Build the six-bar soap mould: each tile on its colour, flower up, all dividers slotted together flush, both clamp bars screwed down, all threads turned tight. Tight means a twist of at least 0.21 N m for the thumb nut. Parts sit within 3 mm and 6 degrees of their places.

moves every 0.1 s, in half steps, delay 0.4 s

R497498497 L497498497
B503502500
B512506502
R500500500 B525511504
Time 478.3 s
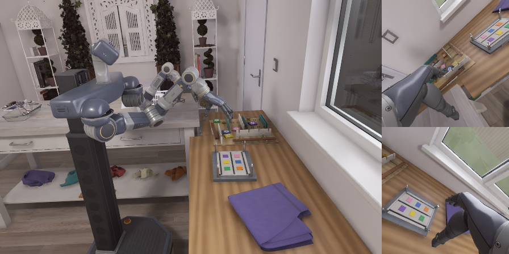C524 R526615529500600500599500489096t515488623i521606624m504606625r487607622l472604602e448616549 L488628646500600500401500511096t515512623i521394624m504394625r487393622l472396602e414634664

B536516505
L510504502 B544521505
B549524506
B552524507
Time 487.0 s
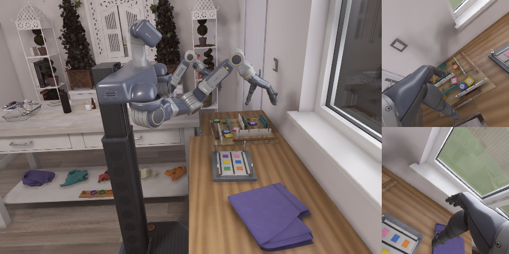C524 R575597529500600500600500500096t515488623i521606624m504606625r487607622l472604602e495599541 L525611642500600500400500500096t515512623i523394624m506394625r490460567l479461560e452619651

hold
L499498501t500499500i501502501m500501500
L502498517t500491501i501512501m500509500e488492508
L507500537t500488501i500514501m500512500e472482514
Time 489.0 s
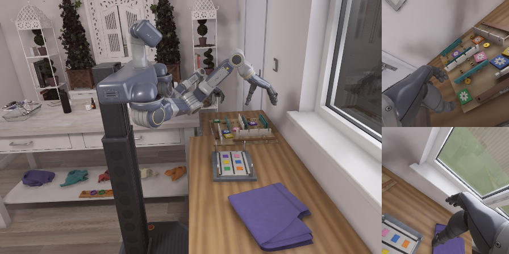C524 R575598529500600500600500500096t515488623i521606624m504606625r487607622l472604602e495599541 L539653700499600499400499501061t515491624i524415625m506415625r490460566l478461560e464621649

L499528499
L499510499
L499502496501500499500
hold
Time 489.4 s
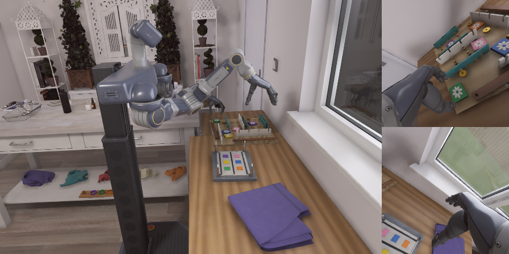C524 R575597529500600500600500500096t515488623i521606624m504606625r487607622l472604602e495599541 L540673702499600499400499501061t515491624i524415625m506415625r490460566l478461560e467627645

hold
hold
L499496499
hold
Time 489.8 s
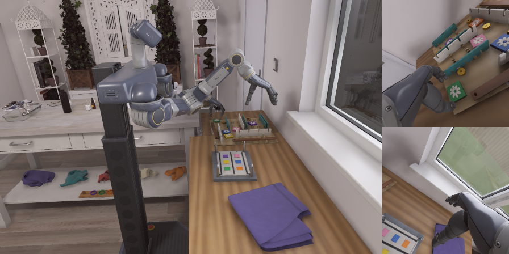C524 R575597529500600500600500500096t515488623i521606624m504606625r487607622l472604602e495599541 L540677702500600500400500501061t515491624i524415625m506415625r490460566l478461560e467629644

hold
hold
hold
hold
hold
L496494496
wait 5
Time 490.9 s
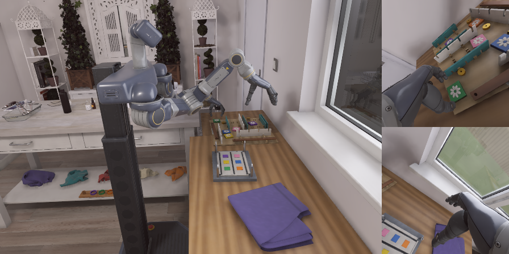C524 R575598529500600500600500500096t515488623i521606624m504606625r487607622l472604602e495599541 L540676702500600500400500501061t515491624i524415625m506415625r490460566l478461560e467629644

hold
Le492488510
Le484480515
Le482478516
Le482476516
Le484474518
Le485474516
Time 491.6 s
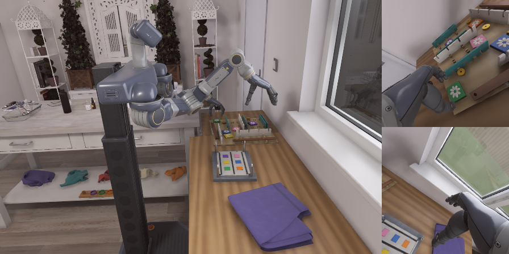C524 R575597529500600500600500500096t515488623i521606624m504606625r487607622l472604602e495599541 L540676702500600500400500501061t515491624i524415625m506415625r490460566l478461560e466628645

Le488472516
Le489470515
Le492470515
Le497468514
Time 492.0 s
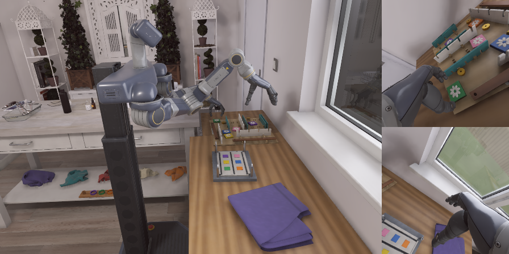C524 R575598529500600500600500500096t515488623i521606624m504606625r487607622l472604602e495599541 L540676702500600500400500501061t515491624i524415625m506415625r490460566l478461560e461623648

Le498468513
hold
hold
hold
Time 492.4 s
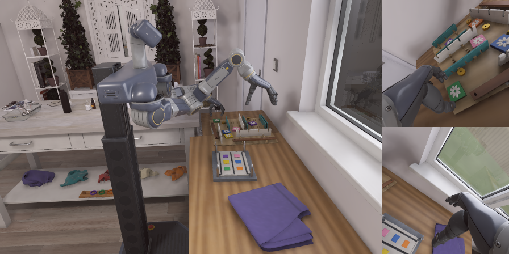C524 R575598529500600500600500500096t515488623i521606624m504606625r487607622l472604602e495599541 L540676702500600500400500501061t515491624i524415625m506415625r490460566l478461560e458615653

L499504496
L499512496
L500520497
L500524497
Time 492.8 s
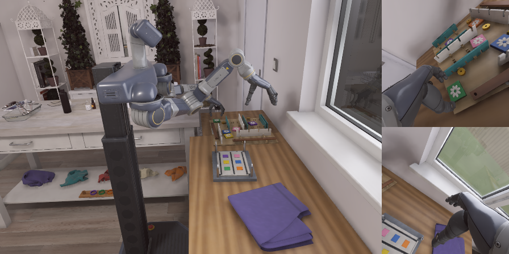C524 R575598529500600500600500500096t515488623i521606624m504606625r487607622l472604602e495599541 L539676702500600500400500500061t515491624i524415625m506415625r490460566l478461560e457613654

L497524497
L497524497
L497520497
L497514497
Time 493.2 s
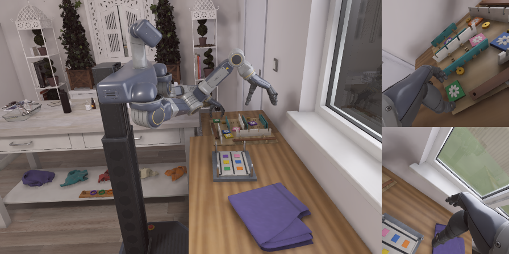C524 R575597529500600500600500500096t515488623i521606624m504606625r487607622l472604602e495599541 L540679702500600500400500501061t515491624i524415625m506415625r490460566l478461560e458614653

L499508499
L499504499
hold
hold
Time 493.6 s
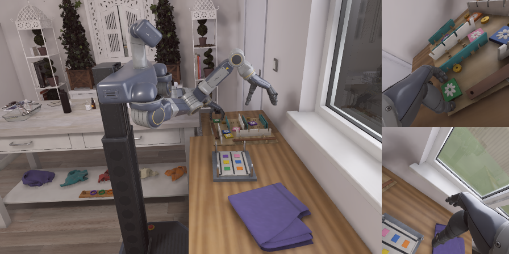C524 R575598529500600500600500500096t515488623i521606624m504606625r487607622l472604602e495599541 L540684702500600500400500501061t515491624i524415625m506415625r490460566l478461560e460617652

Lm501500500
hold
hold
Lt500495500i500505500m500505500
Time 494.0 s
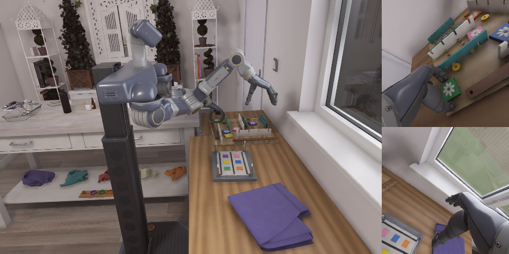C524 R575598529500600500600500500096t515488623i521606624m504606625r487607622l472604602e495599541 L540686702500600500400500500061t515491624i524415625m506414625r490460566l478461560e461617651

hold
Li500505500
Lt500496500i500505500m500505500
Lt500496500i500505500m500505500
Lt500496500i500505500m500505500
Lt500501500i500499500m500505500
Li500499500m500505500
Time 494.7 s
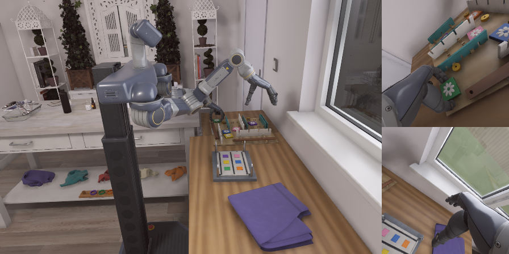C524 R575598529500600500600500500096t515488623i521606624m504606625r487607622l472604602e495599541 L540686702500600500400500501054t515488624i524420625m506418625r490460566l478461560e461617651

Lt500497500i500502500m500501500
Lt500490499i499505499m500503499r500500498l501500499
Lt501484498i499508499m500506498r500500497l501500497
Lt501483498i499508499m500507498
Lt501483497i500509499m500508498r500500497l501500497
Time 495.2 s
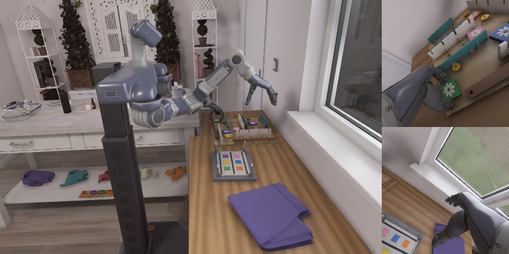C524 R575598529500600500600500500096t515488623i521606624m504606625r487607622l472604602e495599541 L540686702500600500400500501051t515489625i524422625m506423626r490460566l478461560e461617651

Lr500500497l501499497
Lt501483498
Li499509499r500500497l500500498
Ll500500498
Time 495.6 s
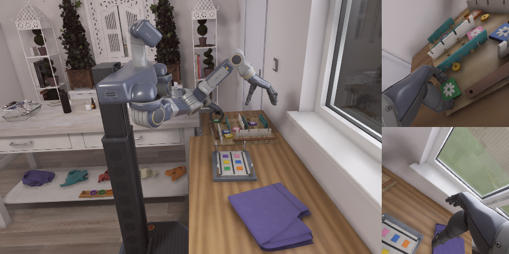C524 R574597529500600500600500500096t515488623i521606624m504606625r487607622l472604602e495599541 L540686702500600500400500500047t515486624i523424625m507423625r490460563l479461557e461617651

Lr500499497l500500498
Le509508498
Le510518491
Lr499499499l500499499e513524488
Le513524488
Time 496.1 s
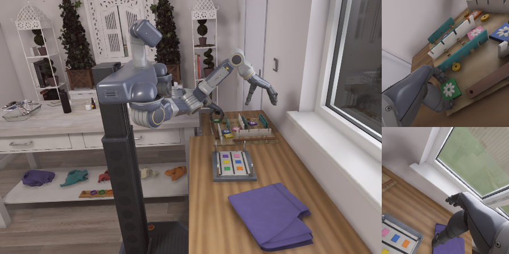C524 R575598529500600500600500500096t515488623i521606624m504606625r487607622l472604602e495599541 L540686702500600500400500500047t515486624i524424625m507424625r490460559l479460554e461617651

Le515522489
Lr500499499l500499499e518520487
hold
hold
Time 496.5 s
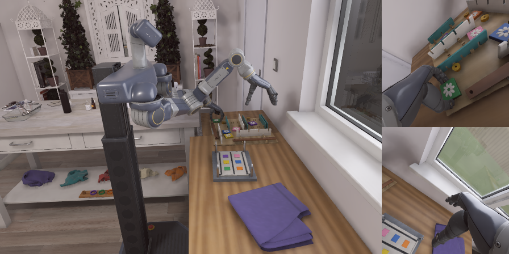C524 R575597529500600500600500500096t515488623i521606624m504606625r487607622l472604602e495599541 L540686702500600500400500501047t515486624i524424625m507424625r490459558l479460552e462621650

hold
hold
R485496484 L497492497
R472496466500502500500 L497484497
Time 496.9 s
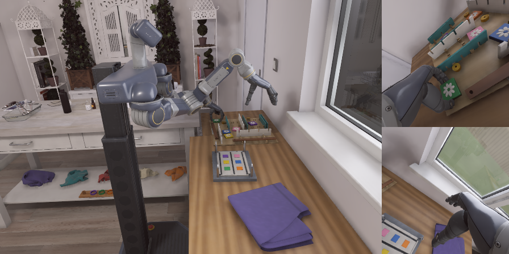C524 R575597529500600500600500500096t515488623i521606624m504606625r487607622l472604602e495599541 L540686702500600500400500501047t515486624i524424625m507424625r490458556l478458551e464625647

R456504446500504500500 L497470497
R443514428500504500500e487522504 L499452493
R430522415500504500500e468504518 L498430477500502500500
R424528407500506500500e464488522 L498418453
R421530404500506500500e468480521 L495434420t503483498m499508499r500499499
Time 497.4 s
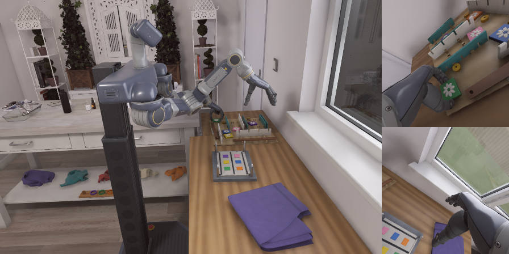C524 R572597525500600500600500499096t515488623i521606624m504606625r487607622l472604602e495599541 L540685702500600500400500500047t515486624i524424625m507424625r490458556l478458551e463625647

R420532403499506501500e485486511 L495460394
R421532401499506501500e494472505 L497478381
R423532400500506503500e508466500 L499488377e469546460
R422532403499506501500e520452495 L497492375e478546461
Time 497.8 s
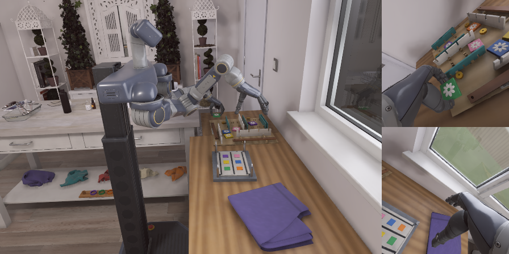C524 R556603505501600500600499495096t515488623i521606624m504606625r487607622l472604602e487600545 L540670695500600500400500501047t515486624i524424625m507424625r490458556l478458551e453625647

R422532403499506501500e538450485 L497492378497502500500e480540464
R422530403500506500500e560440467 L497490378t500483497e486532467
R421532401500504500500e573424450 L497492378e490532466
R421532401499504501500e590426421 L496492377500502500500e496530466
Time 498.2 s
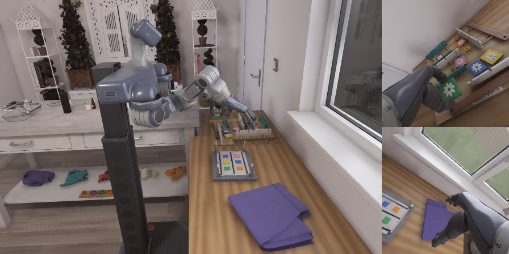C524 R538610484500600500600500490096t515488623i521606624m504606625r487607622l472604602e489592545 L539666669500600500400500501047t516486625i524424626m506424626r490457556l478458551e445635639

R422532403499506501500e603438387 L496492377e502528466
R424532404499506501500e597436357 L497492381e507526469
R424530407499504501500e580436332 L497492384e515524472
R424528407499504501500e557438316 L496492385499502501500e521524476
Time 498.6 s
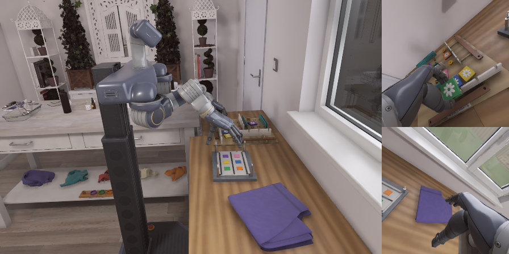C524 R524616465501600501599499486096t515488623i521606624m504606625r487607622l472604602e500580538 L539664645500600500400500502047t516486624i524424626m506424626r490457556l478458551e442641633

R424528407499506501500e530456307 L494492384e528522477
R421530404499506501500e511482307 L496492382e534520478
R420532403499506501500 L497492381499502499500e542518478
R420532403500506500500 L496492379
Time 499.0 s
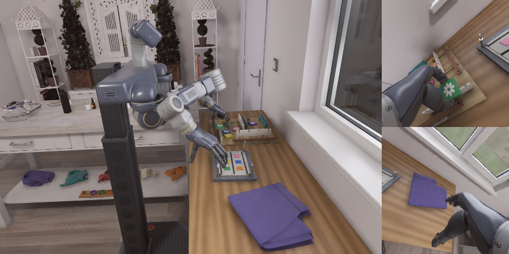C524 R507623445500600500598500482096t515488623i521606624m504606625r487607622l472604602e521565507 L538663619500600500400500502047t516486624i524424626m506424626r490457556l478458551e443647626

R421530404500506500500e459538348 L496494379t499483498
R426530413499506501500e458544379 L496494382
R436530426499506501500e454542404 L497494387
R450526445e461528433 L497494387e597492482
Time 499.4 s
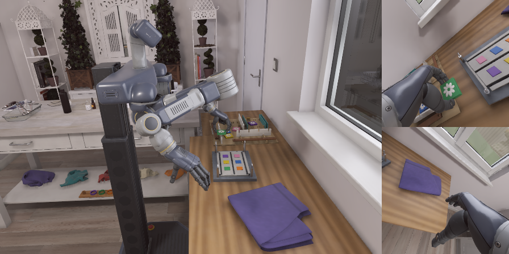C524 R489631421500600500598500478096t515488623i521606624m504606625r487607622l472604602e522561455 L538661589501600499400501504047t516486624i524424626m506424626r490457556l478458551e454653619

R465524462499504499500e468514456 L496494385e606484477
R478518476 L496498385499504499500e598484457
R489510491 L496510382t502483498m500508498e583486443
R494502500499500501500 L495530399e552494447
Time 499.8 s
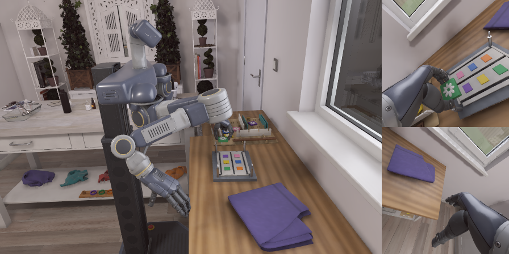C524 R475637405500600501597500475096t515488623i521606624m504606625r487607622l472604602e514568435 L537660567501600499400501504047t514486624i524424626m506424626r490457556l478458551e466654614

R497500503 L495552423e515504462
L495562453e488512481
L495554480e475514496
L496538496e477510502
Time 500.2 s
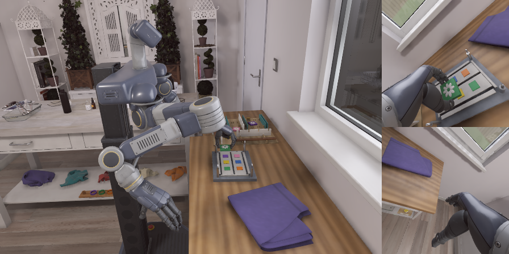C524 R470642399501600501596499473096t515488623i521606624m504606625r487607622l472604602e509571428 L537660541501600499400501505047t514486624i524424626m506424626r490457556l478458551e488651606

L497518500
L499506501
hold
R499498501
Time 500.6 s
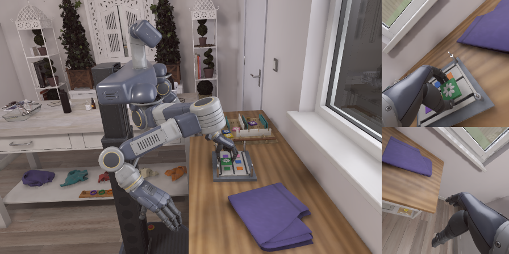C524 R470642399500600500596500473096t515488623i521606624m504606625r487607622l472604602e509571428 L536672529501600499400501505047t514486624i524424626m506424626r490457556l478458551e487652600

hold
hold
hold
L497500503
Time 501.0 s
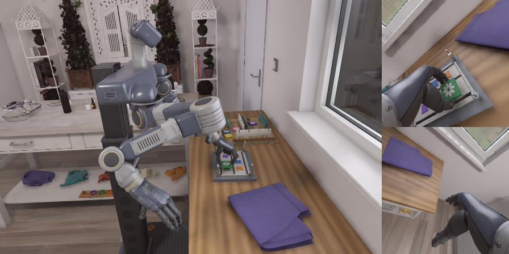C524 R470642398500600500596500473096t515488623i521606624m504606625r487607622l472604602e509571428 L536675529501600499400501505047t514486624i524424626m506424626r490457556l478458551e486653601

R496498504 L497500506
hold
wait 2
R499498501 Lt503483498
hold
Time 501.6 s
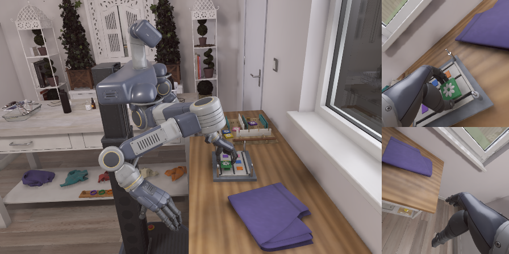C524 R470642399500600500596500473096t515488623i521606624m504606625r487607622l472604602e509571428 L536675530501600499400501505047t514486624i524424626m506424626r490457556l478458551e485653601

hold
L503504503501498499500
L508510503502496496500
L507508502t500483498
hold
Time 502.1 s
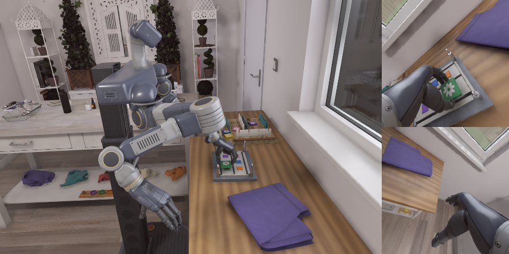C524 R470642399500600500596500473096t515488623i521606624m504606625r487607622l472604602e509571428 L536675530501600499400501505047t516486625i524424626m506424626r490457556l478458551e485653601

hold
hold
L499500501
hold
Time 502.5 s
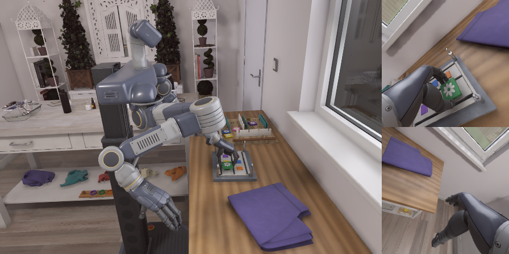C524 R470642399500600500596500473096t515488623i521606624m504606625r487607622l472604602e509571428 L538677530503600500400503503047t516486625i524424626m506424626r490457556l478458551e485653601

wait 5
L498500504501502499500
L497502506501506499500
L497504503
L499504501
L499504501
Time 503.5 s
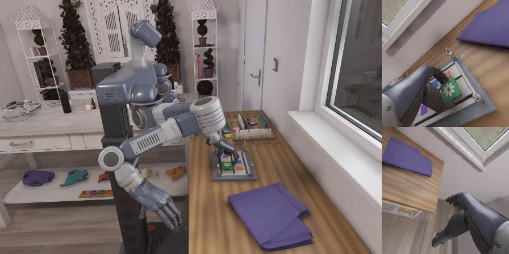C524 R470642399500600500596500473096t515488623i521606624m504606625r487607622l472604602e509571428 L538677530503600500400503504047t515486625i524424626m506424626r490457556l478458551e485653601

L497506503
L497508503
L499508501
L499506501
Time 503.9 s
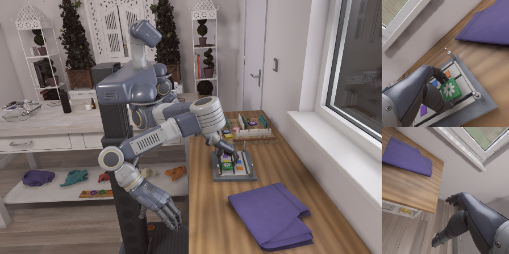C524 R470642399500600500596500473096t515488623i521606624m504606625r487607622l472604602e509571428 L538678530503600500400503506047t515486625i524424626m506424626r490457556l478458551e484654602

L499506501
L499506501
hold
hold
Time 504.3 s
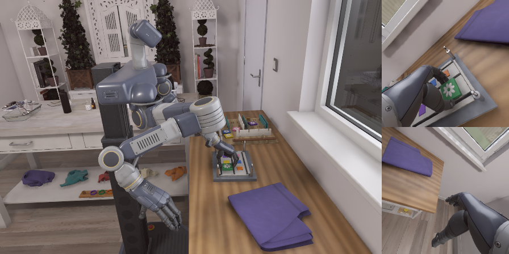C524 R470642399500600500596500473096t515488623i521606624m504606625r487607622l472604602e509571428 L538680530503600500400503506047t515486625i524424626m506424626r490457556l478458551e483654602

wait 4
Lt500491499i500504499m500504499
Lt501500500i500501500m500501500
L497496503t500502500i500498500m500498500
Lt500503500i500497500m500497500
L499494501t500503500i500496500m500496500
L499490501t500504500i500494500m500494500r500501502l500501501
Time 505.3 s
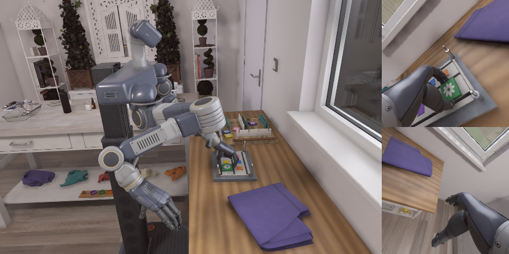C524 R470642399500600500596500473096t515488623i521606624m504606625r487607622l472604602e509571428 L538681530503600500400503506048t515486625i524424625m506424626r490457556l478458551e482654602

L499482501t500501500i500496500r500502506l501503503
L499474501r500502506l501502505
L499470501r500503504
L500470503r500500504l500500502
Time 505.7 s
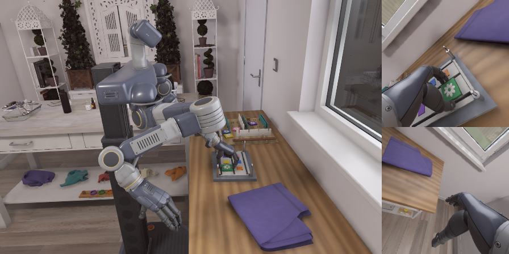C524 R470642399500600500596500473096t515488623i521606624m504606625r487607622l472604602e509571428 L538680530503600500400503506055t515490625i524420626m506420626r490457556l478458551e482654602

L499480501r500499503l500500502e517492501
L499488501r500499504e513494502
Lr500500502l500500502e506498500
Lt500499500l500500502
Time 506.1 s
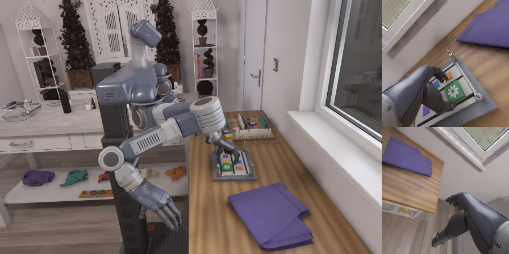C524 R470642399500600500596500473096t515488623i521606624m504606625r487607622l472604602e509571428 L538674530503600500400503506059t515490625i524417626m506416626r490460562l479461556e485653601

hold
Ll501500502
L497496503t500496500i500504500m500505500
L497480506t500488500i500512500m500512500
L498460513i500512500m500512500
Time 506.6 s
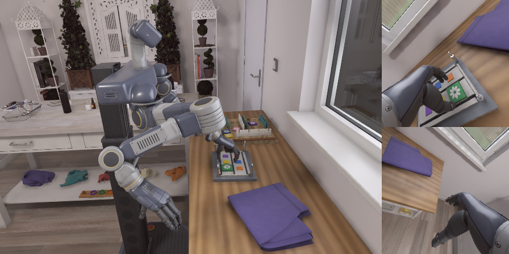C524 R470642399500600500596500473096t515488623i521606624m504606625r487607622l472604602e509571428 L538672530503600500400503506058t515490625i524417626m506416626r490460566l478461559e487652601

L498452540t500489500i500513500m500513500
L499454571t500489500i500511500m500512500e486496535
L501468599500498500500t499490500i500506500m500506500e455502552
L500484619501498501500t500496500i500504500m500504500e420512551
L497496624500498503500t500499499i500502499m500502499e383532514
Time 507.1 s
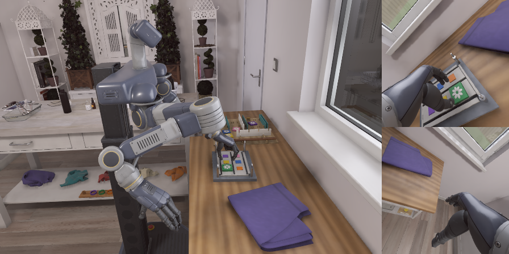C524 R470642399500600500596500473096t515488623i521606624m504606625r487607622l472604602e509571428 L538666532503600500400503506037t515480625i524428626m506428626r490460566l479461560e489651602

L498502626t500495498i499505499m500505498r500500499l500500499e369544460
L500502627501498501500t500498500i500501500m500501500r500500501l499500500e392534441
L500502627501498501500l499500500
L501502629501498501500r500500501l500500501
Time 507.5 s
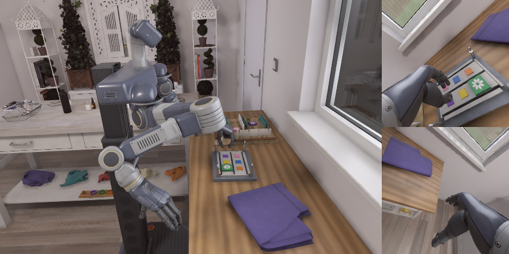C524 R470641399500600500596500473096t515488623i521606624m504606625r487607622l472604602e509571428 L538661551503600501400503505019t515470625i524436626m506436626r490460566l479461560e478653611

L499504630m500499500l501500500
L499502630501498501500e483488540
L498502629e486482553
L500504627501498501500e487478555
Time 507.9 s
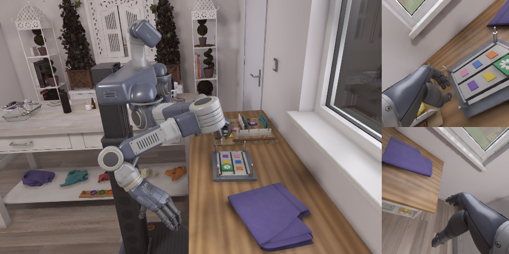C524 R470642399500600500596500473096t515488623i521606624m504606625r487607622l472604602e509571428 L538661582501600500400502504015t515468624i524438625m506438625r490460566l478461560e454659602

L498506623e490478552
L499514612500498500500e491482541
L500526592500498500500e492488524
L499534561e499502496
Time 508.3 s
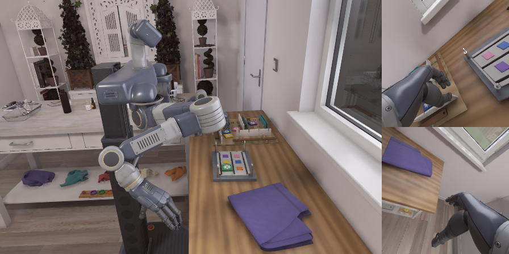C524 R470642399500600500596500473096t515488623i521606624m504606625r487607622l472604602e509571428 L538662610500600500400500503016t515469625i524438625m506438625r490460567l479461560e450656612

L498538534e507514472
L498526513e508514471
L497512503e507508480
Le505504490
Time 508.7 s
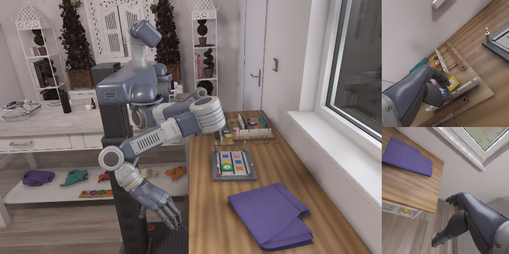C524 R470641399500600500596500473096t515488623i521606624m504606625r487607622l472604602e509571428 L539666633500600500400500502016t515469625i524438625m506437625r490460567l479461560e449653617

hold
L499500499
hold
hold
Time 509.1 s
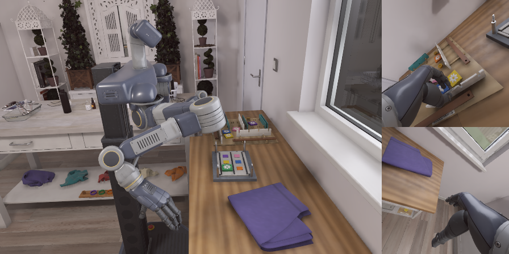C524 R470641399500600500596500473096t515488623i521606624m504606625r487607622l472604602e509571428 L539671636500600500400500502016t515469625i524438625m506437625r490460567l479461560e450655613

hold
hold
L499500499
hold
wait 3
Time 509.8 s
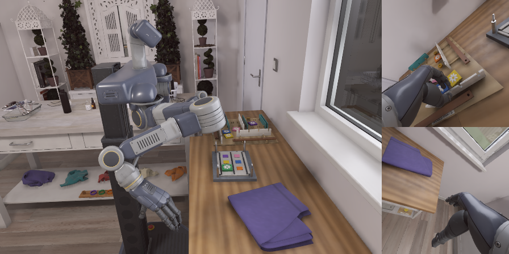C524 R470642399500600500596500473096t515488623i521606624m504606625r487607622l472604602e509571428 L539671635500600500400500502016t515469625i524438625m506437625r490460567l479461560e450656612

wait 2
L499504501
L501510501500498500500
L501514501
L500518500
L499520501
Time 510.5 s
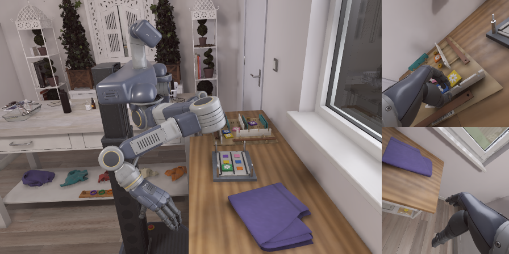C524 R470642399500600500596500473096t515488623i521606624m504606625r487607622l472604602e509571428 L539671635500600500400500502016t515469625i524438625m506437625r490460567l479461560e450656612

L499518501e504506480
L499516501e507508480
L499514499e506506483
L499508501
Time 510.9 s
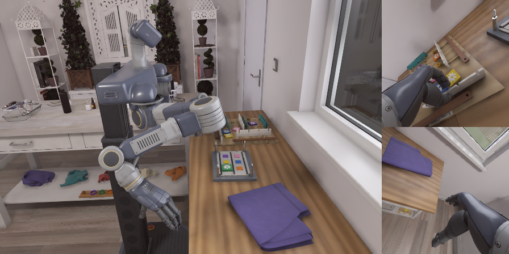C524 R470642399500600500596500473096t515488623i521606624m504606625r487607622l472604602e509571428 L539675635500600500400500501016t515469625i524438625m506437625r490460567l479461560e450656610

L499504501
hold
hold
hold
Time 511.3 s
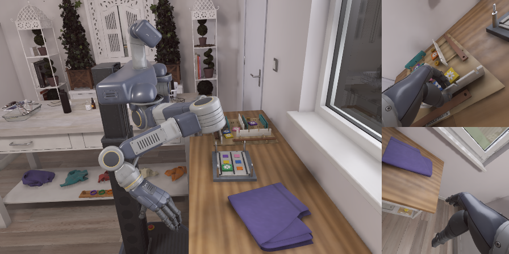C524 R470641399500600500596500473096t515488623i521606624m504606625r487607622l472604602e509571428 L539679635500600500400500501016t515469625i524438625m506437625r490460567l479461560e451658606

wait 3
Lt500494500i500505500m500505500
hold
Lt500494500i500506500m500505500
Lt500495500i500506500m500505500
Lt500495500i500506500m500505500
Lt500500499i499501500m500506500
